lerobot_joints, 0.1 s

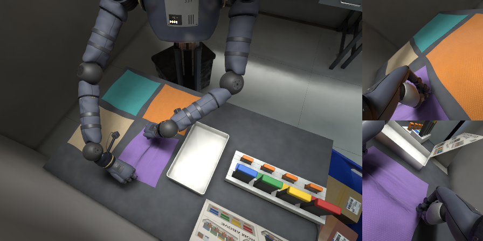R joints 52 28 -64 43 -80 52 109, 630 -220 15, 0 0 -100, 43 90 1, 0, tips 14 41 123, 24 46 124, 6 51 125, -10 40 65, -21 39 59. L joints 45 -1 -69 59 77 -66 -71, 436 -129 17, 1 -1 -100, 43 90 0, 0, tips 13 -33 124, 24 -43 123, 6 -46 124, -9 -41 57, -21 -40 52. Torso joints 797. Base. Camera 820 72 891, -47 -9 -88, -7 100 -6
{"right_j1.pos": 52.2, "right_j2.pos": 28.1, "right_j3.pos": -63.8, "right_j4.pos": 43.0, "right_j5.pos": -80.0, "right_j6.pos": 52.2, "right_j7.pos": 108.8, "right_grip.pos": 0, "right_thumb_x.pos": 13.5, "right_thumb_y.pos": 41.3, "right_thumb_z.pos": 123.4, "right_index_x.pos": 23.9, "right_index_y.pos": 46.2, "right_index_z.pos": 124.3, "right_middle_x.pos": 6.2, "right_middle_y.pos": 51.0, "right_middle_z.pos": 124.6, "right_ring_x.pos": -9.9, "right_ring_y.pos": 40.1, "right_ring_z.pos": 64.7, "right_little_x.pos": -21.1, "right_little_y.pos": 38.8, "right_little_z.pos": 58.8, "left_j1.pos": 45.0, "left_j2.pos": -0.8, "left_j3.pos": -69.3, "left_j4.pos": 59.2, "left_j5.pos": 76.7, "left_j6.pos": -65.9, "left_j7.pos": -70.8, "left_grip.pos": 0, "left_thumb_x.pos": 12.6, "left_thumb_y.pos": -32.9, "left_thumb_z.pos": 124.1, "left_index_x.pos": 23.8, "left_index_y.pos": -43.4, "left_index_z.pos": 123.2, "left_middle_x.pos": 6.1, "left_middle_y.pos": -45.6, "left_middle_z.pos": 124.0, "left_ring_x.pos": -9.5, "left_ring_y.pos": -40.8, "left_ring_z.pos": 57.5, "left_little_x.pos": -21.1, "left_little_y.pos": -40.0, "left_little_z.pos": 52.3, "t1.pos": 796.6, "forward.pos": 0.0, "left.pos": 0.0, "turn_left.pos": 0.0}

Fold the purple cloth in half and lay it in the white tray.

{"right_j1.pos": 52.3, "right_j2.pos": 27.9, "right_j3.pos": -63.8, "right_j4.pos": 42.5, "right_j5.pos": -80.0, "right_j6.pos": 52.2, "right_j7.pos": 108.6, "right_grip.pos": 0, "right_thumb_x.pos": 15.4, "right_thumb_y.pos": 43.5, "right_thumb_z.pos": 124.1, "right_index_x.pos": 24.2, "right_index_y.pos": 46.6, "right_index_z.pos": 124.1, "right_middle_x.pos": 6.2, "right_middle_y.pos": 47.6, "right_middle_z.pos": 125.0, "right_ring_x.pos": -10.0, "right_ring_y.pos": 40.3, "right_ring_z.pos": 66.0, "right_little_x.pos": -20.9, "right_little_y.pos": 38.9, "right_little_z.pos": 59.9, "left_j1.pos": 44.9, "left_j2.pos": -0.9, "left_j3.pos": -69.3, "left_j4.pos": 58.9, "left_j5.pos": 76.7, "left_j6.pos": -65.9, "left_j7.pos": -71.0, "left_grip.pos": 0, "left_thumb_x.pos": 17.2, "left_thumb_y.pos": -55.8, "left_thumb_z.pos": 115.9, "left_index_x.pos": 19.9, "left_index_y.pos": -37.3, "left_index_z.pos": 120.0, "left_middle_x.pos": 4.7, "left_middle_y.pos": -37.2, "left_middle_z.pos": 119.6, "left_ring_x.pos": -10.0, "left_ring_y.pos": -41.7, "left_ring_z.pos": 56.3, "left_little_x.pos": -21.0, "left_little_y.pos": -40.5, "left_little_z.pos": 51.5, "t1.pos": 796.2, "forward.pos": 0.0, "left.pos": 0.0, "turn_left.pos": 0.0}
